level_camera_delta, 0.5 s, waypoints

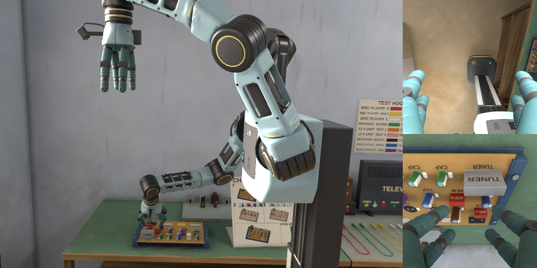R -187 605 1334, -1 86 51, -100 0 -2, 53, tips 18 -34 131, 19 36 131, -19 29 131, -19 -28 131. L -186 22 767, 0 100 0, -4 0 100, 112, tips 19 66 131, 19 -66 131, -19 -66 131, -19 66 131. Base. Camera 702, 1 17 99, 100 -3 0

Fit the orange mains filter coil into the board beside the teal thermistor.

R586502602500500500455t500524495i500469492m500473492r500526492 L501500501500500500500 B500500500
